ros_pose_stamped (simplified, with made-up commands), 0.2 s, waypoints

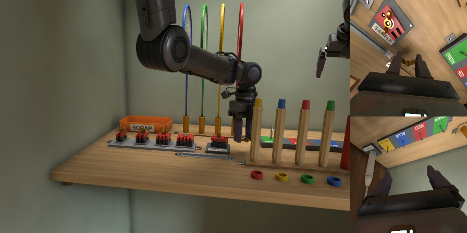R 461 -256 268, 57 -8 -82, 16 99 2, 94. L 424 15 56, 1 -1 -100, 58 -81 1, 37. Base. Camera -450 80 318, 96 18 -22, 19 -98 1
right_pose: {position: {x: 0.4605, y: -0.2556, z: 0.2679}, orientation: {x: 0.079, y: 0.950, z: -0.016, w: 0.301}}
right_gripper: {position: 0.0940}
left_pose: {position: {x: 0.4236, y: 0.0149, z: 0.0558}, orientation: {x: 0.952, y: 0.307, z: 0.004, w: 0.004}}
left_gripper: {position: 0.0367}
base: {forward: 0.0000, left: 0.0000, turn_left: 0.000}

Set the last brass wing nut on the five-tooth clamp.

right_pose: {position: {x: 0.4604, y: -0.2557, z: 0.2679}, orientation: {x: 0.079, y: 0.950, z: -0.016, w: 0.301}}
left_pose: {position: {x: 0.4235, y: 0.0239, z: 0.0907}, orientation: {x: 0.955, y: 0.294, z: 0.017, w: 0.041}}
left_gripper: {position: 0.0010}
base: {forward: 0.0001, left: 0.0000, turn_left: 0.000}
